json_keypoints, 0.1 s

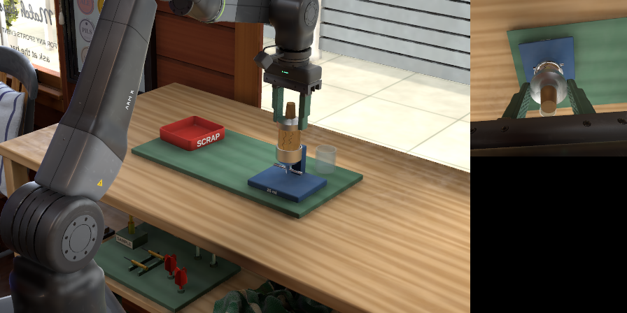R 611 198 165, 0 0 -100, -36 93 0, 52. Base. Camera -195 -1047 754, 44 80 -41, 88 -47 1
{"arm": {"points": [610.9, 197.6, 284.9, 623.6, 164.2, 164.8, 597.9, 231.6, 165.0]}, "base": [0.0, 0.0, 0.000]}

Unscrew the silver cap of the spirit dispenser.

{"arm": {"points": [610.7, 198.0, 284.8, 634.0, 177.8, 164.7, 586.7, 218.4, 164.9]}}
